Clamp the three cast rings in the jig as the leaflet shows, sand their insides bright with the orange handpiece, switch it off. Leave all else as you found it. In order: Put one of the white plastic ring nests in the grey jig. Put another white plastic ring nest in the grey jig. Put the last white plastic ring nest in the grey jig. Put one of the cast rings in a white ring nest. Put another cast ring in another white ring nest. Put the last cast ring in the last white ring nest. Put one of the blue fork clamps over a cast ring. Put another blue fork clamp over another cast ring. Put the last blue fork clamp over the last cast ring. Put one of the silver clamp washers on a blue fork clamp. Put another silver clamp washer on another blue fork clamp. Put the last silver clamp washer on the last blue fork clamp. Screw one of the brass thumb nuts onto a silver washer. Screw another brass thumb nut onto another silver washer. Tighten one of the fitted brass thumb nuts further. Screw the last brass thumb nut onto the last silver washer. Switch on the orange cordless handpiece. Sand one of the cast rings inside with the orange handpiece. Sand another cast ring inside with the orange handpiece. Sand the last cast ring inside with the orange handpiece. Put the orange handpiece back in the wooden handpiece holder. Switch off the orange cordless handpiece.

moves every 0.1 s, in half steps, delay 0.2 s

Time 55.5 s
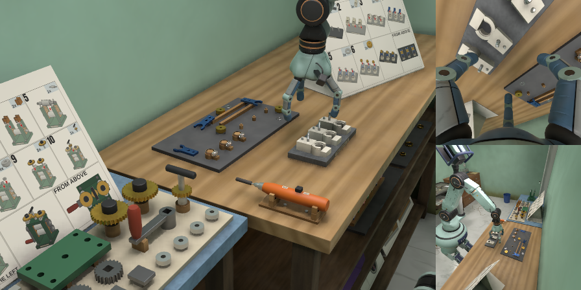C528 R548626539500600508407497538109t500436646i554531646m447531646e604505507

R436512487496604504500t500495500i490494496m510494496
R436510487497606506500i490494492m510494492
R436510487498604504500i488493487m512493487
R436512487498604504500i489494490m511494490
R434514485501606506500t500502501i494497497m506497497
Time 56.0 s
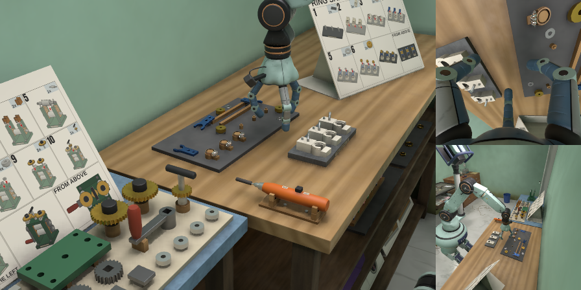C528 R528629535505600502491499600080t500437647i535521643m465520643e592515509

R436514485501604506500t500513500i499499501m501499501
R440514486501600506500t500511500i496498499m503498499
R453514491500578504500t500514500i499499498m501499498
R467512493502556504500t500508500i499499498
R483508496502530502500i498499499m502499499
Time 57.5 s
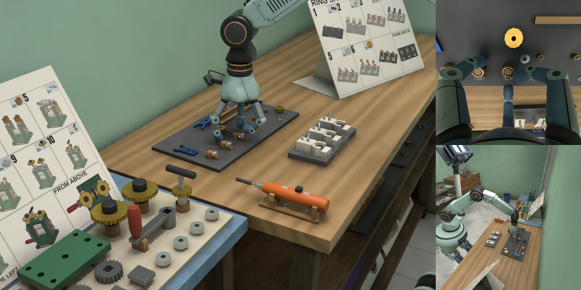C528 R507638530500600500591500542042t500448647i515509629m484509629e578530509

hold
Rt500497500i502501501m498501501
hold
Rt500498500i501500500m499500500
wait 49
Rt500495501i500500501m500501501
Rt500497500i508505507m493505507
Rt500496500i520512513m480512513
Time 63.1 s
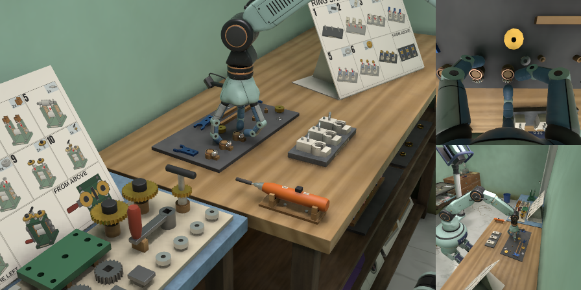C528 R507640530499600500591501542047t500446647i518510630m482510630e578530509

Ri525515513m475514513
Rt500497500i524514509m476513509
Rt500497499
R500498500t500497497
R500480502t500496499
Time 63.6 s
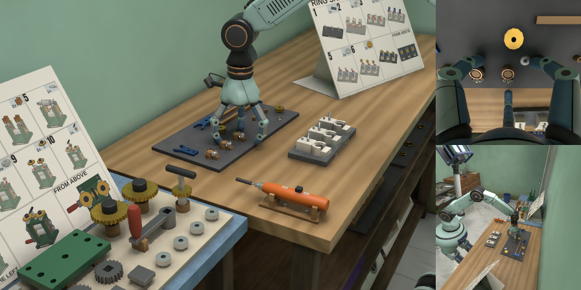C528 R507640530499600500591501542089t500444647i543525646m454526646e578530509

R500464504t500501501i496497500m505497500
R500472502500502500500t500506501i488493499m510494499
R500492500500502498500t500509501i486492499m512494500
Rt500506500i497498500m504498500
Rt500510498i491495487m510494490
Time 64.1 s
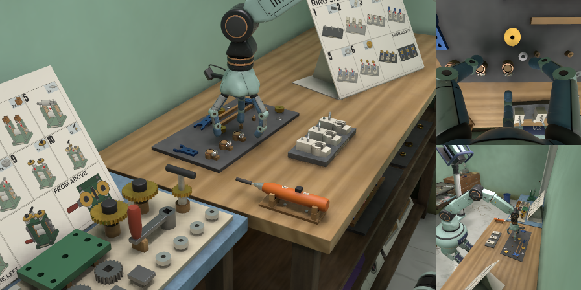C528 R507634530500600500591500541083t500445646i539522646m457524646e579528509

Rt500511495m512493486
Rt500512492i492495489m511494488
Rt500512490i498499496m508495495
R500512500500504500500t500512491i497498499m503498499
R500524498500506502500t500509495i496498500m503498500
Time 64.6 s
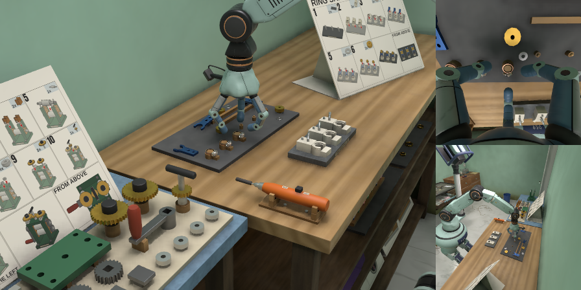C528 R507635530500600500591500541050t500462640i527515633m473516633e579528509

R500526498t500504500i499500500
R498520500t500496503i497498498m505497498
Rt500496501i499499500m501500500
R500504500t500500497
Rt500503497i497498501m503498501
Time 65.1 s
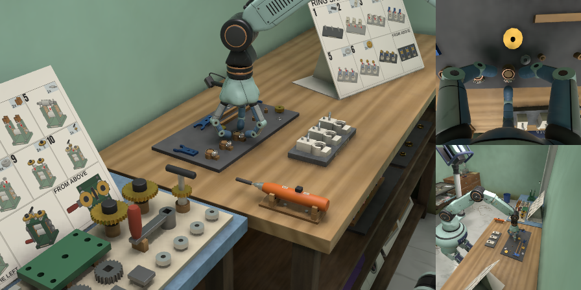C528 R507640530500600500592500539039t500469636i523513632m479512632e578530509

Rt500503498i496498500
Rt500506500i496498500m504497500
Rt500506500i496498500m505497500
Rt500505500i496498500m505498500
Rt500504500i496498500m505498500
